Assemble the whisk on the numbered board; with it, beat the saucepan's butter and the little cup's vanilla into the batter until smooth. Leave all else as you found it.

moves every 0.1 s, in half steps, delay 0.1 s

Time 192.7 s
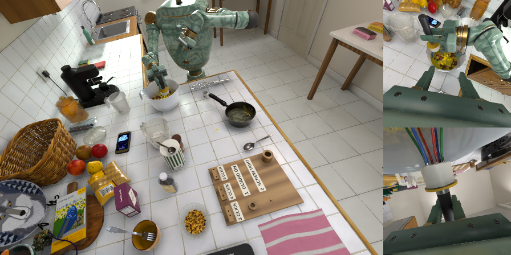C548 R439632442538528412592499539022e407647565 L463619483438573472457498590058e570592526

R522438636499492509500
R565440645500492506500
R579424577484490501500
R569398492463488491500
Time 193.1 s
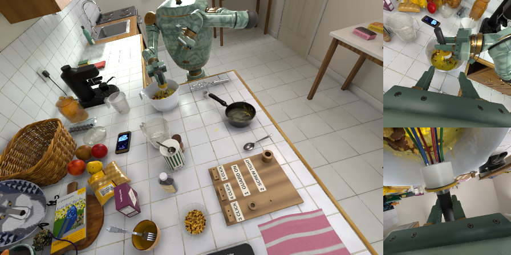C548 R442636459535539415592500538022e406655571 L462618484438573472458498591058e570592526

R530380444458486487500
R493376441462488481500
R485396501474490492500
R511426583491492505500
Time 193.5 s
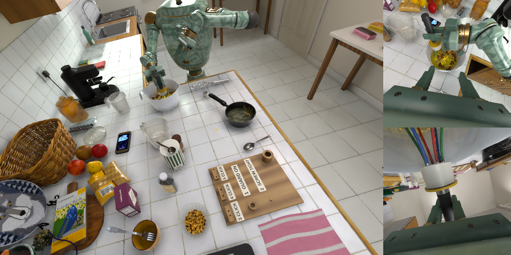C548 R436632442538529412592499540022e404646565 L462619483438573472457498590058e570592526

R564440635499492509500
R610436638497492503500
R599420576480490498500
R553398495463486491500
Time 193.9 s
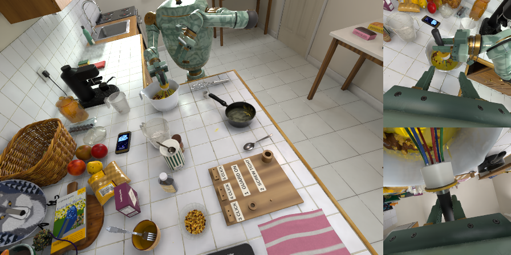C548 R445635459535538414592500538022e406655570 L463618484438573472458498591058e570592526

R494386449461486486500
R454382452467488484500
R479402511479490494500
R537426587494492506500
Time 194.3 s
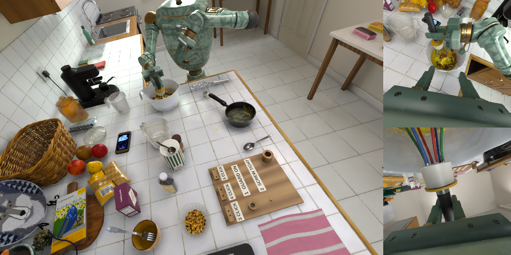C548 R433633444538531413592499539022e400646565 L462619483438573472457498590058e570592526

R607436624496490506500e531506498
R645430618487490500500e558508497
R609414562475488496500
R534396495465486491500
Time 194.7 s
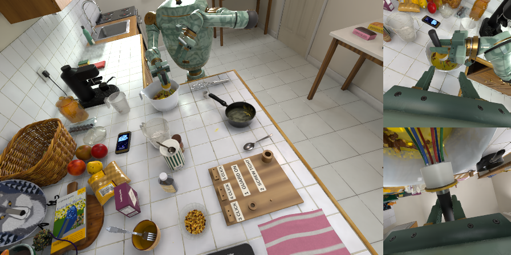C548 R448635457536536414592500539022e408654570 L463618484438573472458498591058e570592526

R459394467466486488500
R423396477475488489500
R472412528487490498500
R562424585493490504500
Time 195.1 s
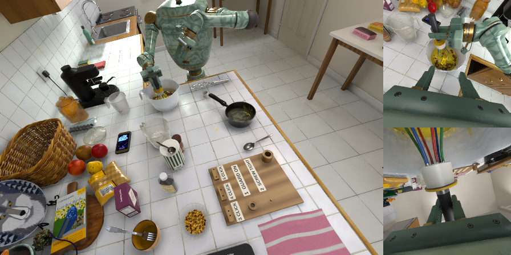C548 R430634446538533414592499539022e397646566 L462619483438573472457498590058e570592526

R642428604489490504500
R673418590478490497500
R615408546470488493500
R516402503467484490500
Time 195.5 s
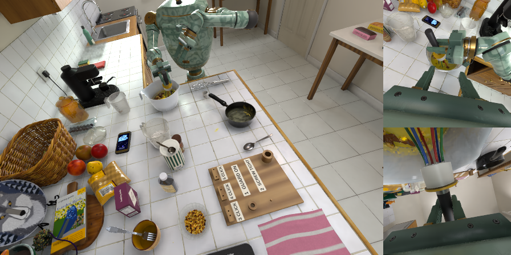C548 R450634455536534413592501539022e407652568 L463618484438573472458498591058e570592526

R436406492475486489500
R408412510485488494500
R480418549491488499500
R588422580491488503500
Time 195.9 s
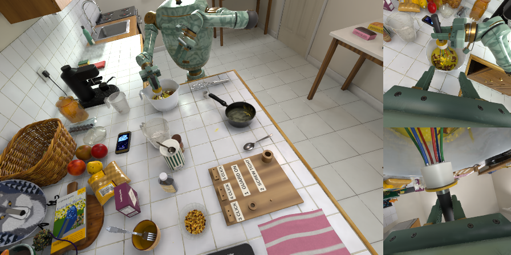C548 R429635448537535414592498539022e394647568 L462619483438573472457498590058e570592526

R668420579481488500500
R685410556470488493500
R609408531467486490500
R500410513472486492500
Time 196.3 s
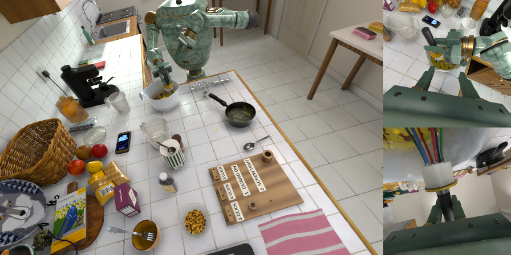C548 R451633452537531413592500539022e406650567 L463618483438573472457498591058e570592526

R425420523484486495500
R413424548494488500500
R497426566494488502500
R610420569487486500500
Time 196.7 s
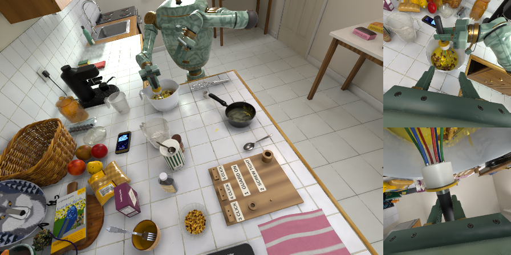C548 R429635451536537414592499538022e392647569 L462618483438573472458498591058e570592526

R677414548475486496500
R680404520465486491500
R596406514465484491500
R488416527477486493500
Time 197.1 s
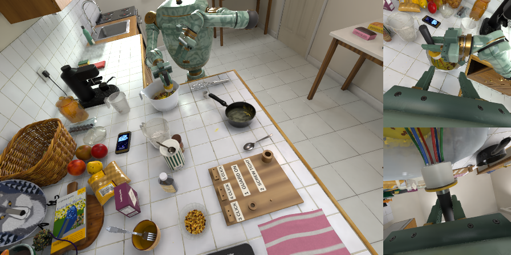C548 R451632449538529412592500539023e405648566 L463619483438573472457498590058e570592526

R426430556493488498500
R434436585501486504500
R519430582
R620420555482486497500
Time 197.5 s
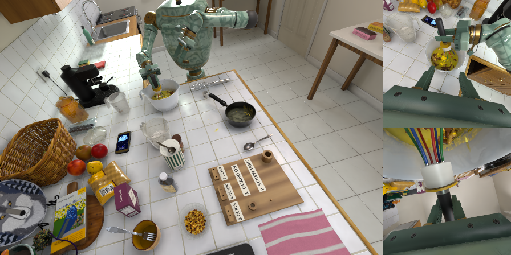C548 R430636454536538415592499539023e390648570 L462618484438573472458498591058e570592526

R670406517470486491500
R661396488460484486500
R579406503466484488500
R485424543484486495500
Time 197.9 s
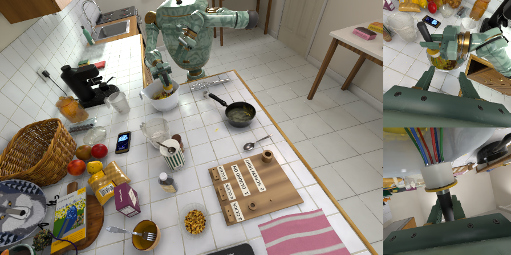C548 R449632446538528412592500540023e404646565 L463619483438573472457498590058e570592526

R445440588500488500500
R466444619506488504500
R542434595497486503500
R621416540480484496500
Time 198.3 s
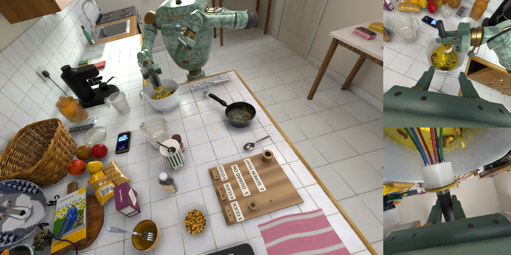C548 R433636457535539415592499538023e390648570 L462618484438573472458498591058e570592526

R648400488465484489500
R629392463458482480500
R558406497470486485500
R486428559488490496500
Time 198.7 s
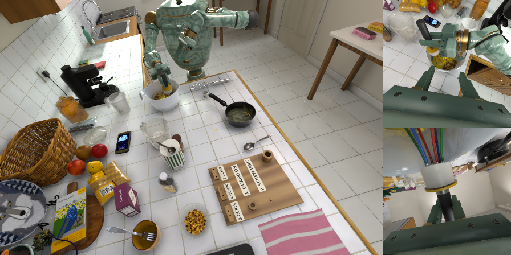C548 R448631444540527412591499541023e402645564 L463619483438573472457498590058e570592526

R485440600501488502500
R531438606504484505500
R565432586499484503500
R567428562
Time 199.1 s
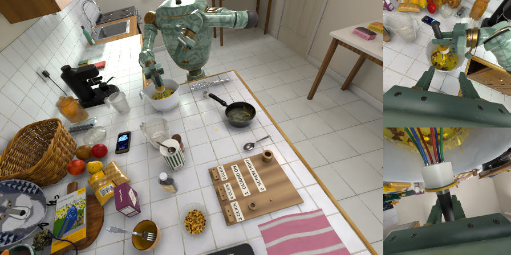C548 R437636454535540415592500538022e393647568 L462618484438573472458498591058e570592526

hold
R550426542484486497500
hold
hold
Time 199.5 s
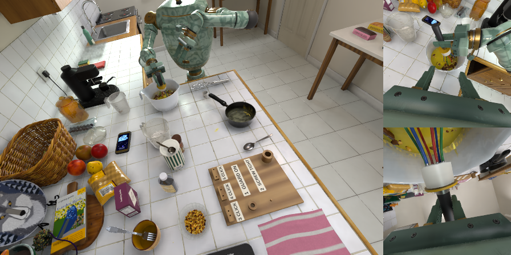C548 R438636455536541416592499539022e393646568 L462618483438573472458498591058e570592526

R550430542
hold
R544428538482486496500
R527414512474486492500
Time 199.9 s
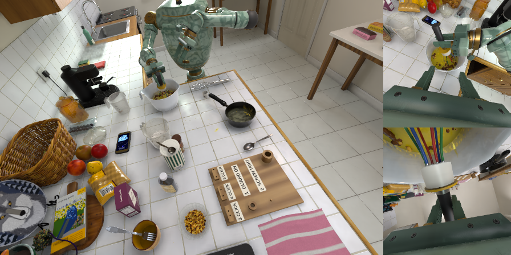C548 R438636455536541416592499539022e393646568 L462618483438573472458498591058e570592526

R519398487466484486500
R573390484461484479500
R642394507462486481500
R660418569475488496500
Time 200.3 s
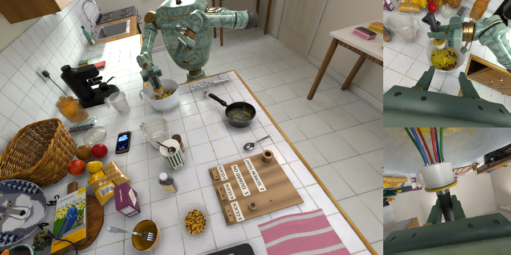C548 R440632443539528412592500540023e399644564 L462619483438573472457498591058e569592526

R630444629495490504500
R542450638504488505500
R455444606504486507500e437480500
R428424530492484501500e440446478
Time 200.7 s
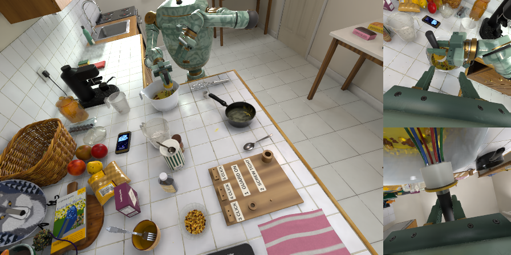C548 R441636459535539415593500538023e397651570 L463618484438573472458498591058e570592526

R461394460473482488500
R548380448460484482500
R639386481456488481500
R671412550468490494500
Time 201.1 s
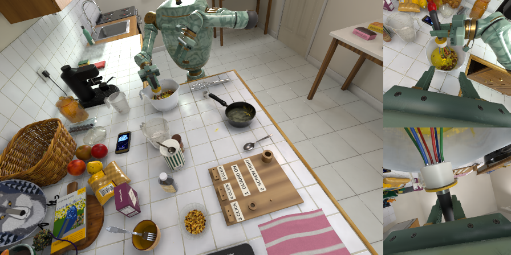C548 R437632443539529412591499541023e399644564 L462619483438573472457498590058e570592526

R645436618489492504500
R568446640501490504500
R473442615504486507500
R425428553495484504500
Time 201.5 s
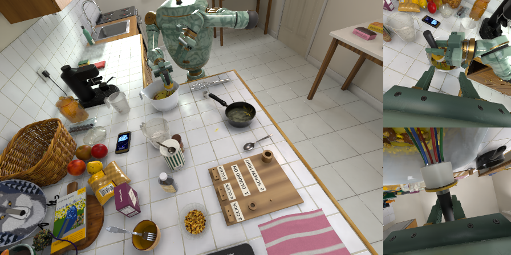C548 R444636458535538415592500538022e401653570 L463618484438573472458498591058e570592526

R440398478475484494500
R511378446461486484500
R611380465456488481500
R664402525461490492500
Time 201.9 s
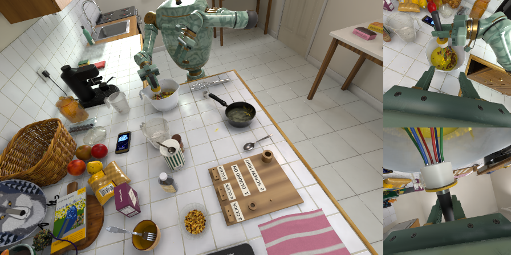C548 R435632443539530413591499540023e399645565 L462619483438573472457498590058e570592526

R655430598482492502500e575504490
R597444638499492504500e532516508
R497442623504488507500e468496504
R427432573497486505500
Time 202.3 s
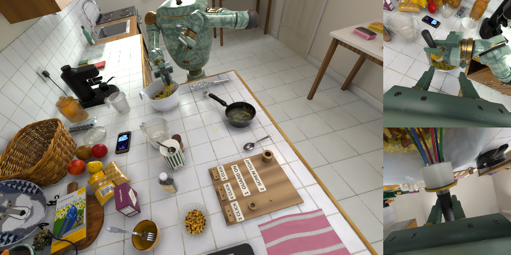C548 R446636457535538414593501538022e407654570 L463618484438573472458498591058e570592526

R423404496478486499500
R475374445460486488500
R573372454453488484500
R650388500458490487500
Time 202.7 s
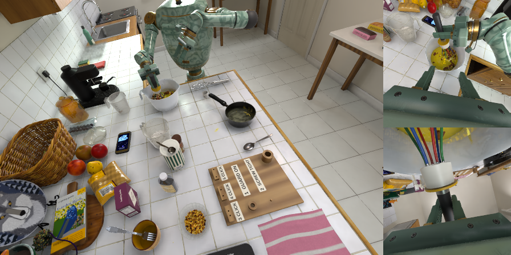C548 R433632444539531413591499541023e401646565 L462619483438573472457498590058e570592526

R657418572475492500500
R615438630493492504500
R521440632502492506500
R436436593502490506500e436480492
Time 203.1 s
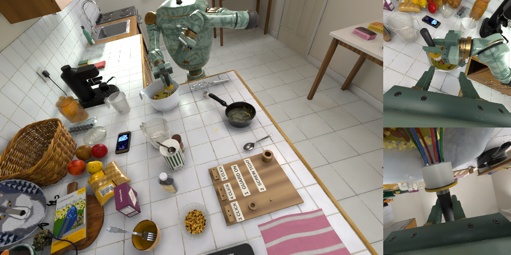C548 R447635456535536414593501538022e410654570 L463618484438573472458498591058e570592526

R413414518484486501500e432442466
R446380453464486493500
R530368444453490486500
R623374478451492487500
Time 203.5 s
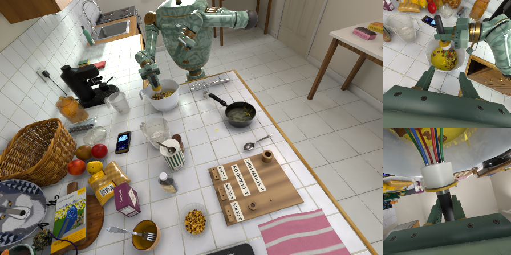C548 R431632446539532414591499540023e402648566 L462618483438573472457498590058e570592526

R656404545465492497500
R634430611486494503500
R560440636501492504500e487504504
R464438613504490507500e422482494
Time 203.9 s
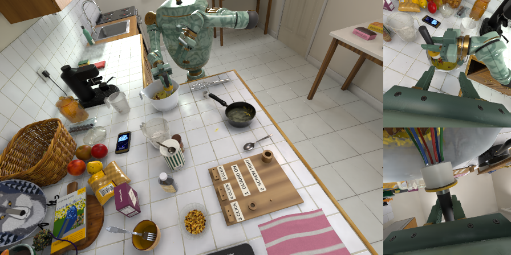C548 R449635455535535413593500538022e413654570 L463618484438573472458498591058e570592526

R412424546491488505500
R427392472472486497500
R499370441458488487500
R597372463453490484500
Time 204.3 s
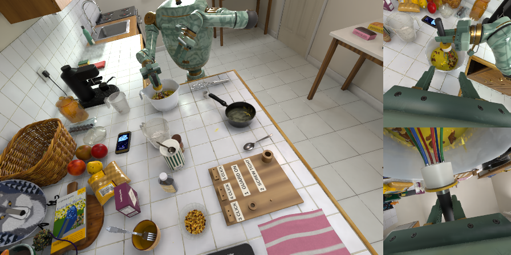C548 R431632447538534414592499540023e400648566 L462618483438573472457498590058e570592526

R655394522460490492500
R645424593480492503500
R589440635497494503500
R490438621502492506500
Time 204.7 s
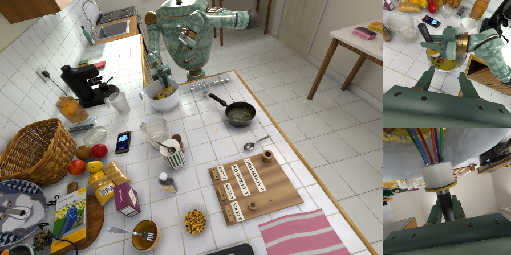C548 R449635453535534413593501538022e413654569 L463618483438573472458498591058e570592526

R419430572497490505500e429468484
R414402495477486501500e435428456
R462372443460488492500
R557368449451492487500
